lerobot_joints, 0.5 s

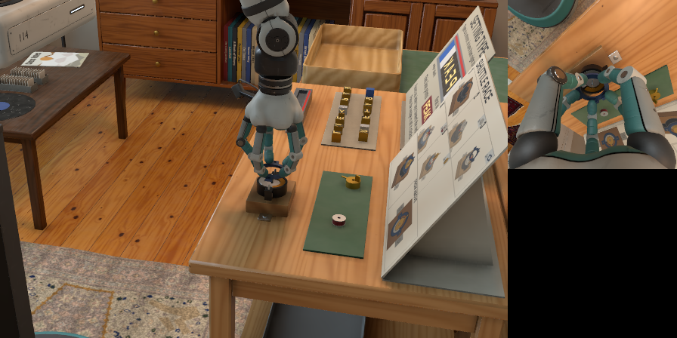R joints -13 49 105 0 25 10, 551 116 82, 0 0 -100, 100 5 0, 42, tips 0 -26 145, 27 -10 146, 18 25 146, -19 25 145, -29 -10 145. Torso joints 862. Camera 783 -991 661, -21 86 -46, 97 25 3
{"j1.pos": -13.1, "j2.pos": 49.4, "j3.pos": 105.2, "j4.pos": 0.4, "j5.pos": 25.3, "j6.pos": 9.8, "grip.pos": 27, "thumb_x.pos": 0.0, "thumb_y.pos": -25.9, "thumb_z.pos": 144.8, "index_x.pos": 27.2, "index_y.pos": -10.0, "index_z.pos": 145.7, "middle_x.pos": 17.9, "middle_y.pos": 24.6, "middle_z.pos": 145.7, "ring_x.pos": -18.6, "ring_y.pos": 25.0, "ring_z.pos": 145.5, "little_x.pos": -28.5, "little_y.pos": -10.1, "little_z.pos": 145.4, "t1.pos": 861.9}

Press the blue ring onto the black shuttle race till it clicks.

{"j1.pos": -13.1, "j2.pos": 50.4, "j3.pos": 104.6, "j4.pos": 0.0, "j5.pos": 24.8, "j6.pos": 10.1, "grip.pos": 17, "thumb_x.pos": 0.0, "thumb_y.pos": -12.4, "thumb_z.pos": 137.5, "index_x.pos": 4.7, "index_y.pos": -1.5, "index_z.pos": 133.3, "middle_x.pos": 4.4, "middle_y.pos": 6.0, "middle_z.pos": 133.3, "ring_x.pos": -4.5, "ring_y.pos": 6.6, "ring_z.pos": 134.0, "little_x.pos": -7.0, "little_y.pos": -2.0, "little_z.pos": 133.9, "t1.pos": 861.9}
